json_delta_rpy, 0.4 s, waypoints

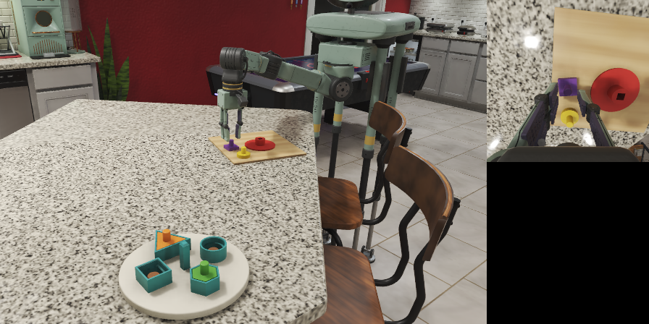R 877 -54 63, 1 0 -100, -91 41 0, 34. Base. Camera 1915 776 514, -74 -55 -38, -61 79 2

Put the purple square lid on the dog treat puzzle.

{"arm": {"position": {"x": -0.1, "y": -0.2, "z": -18.9}, "rotation": {"roll": 0.0, "pitch": 0.1, "yaw": -0.1}}, "base": {"forward": 0.1, "left": 0.0, "turn_left": 0.0}}
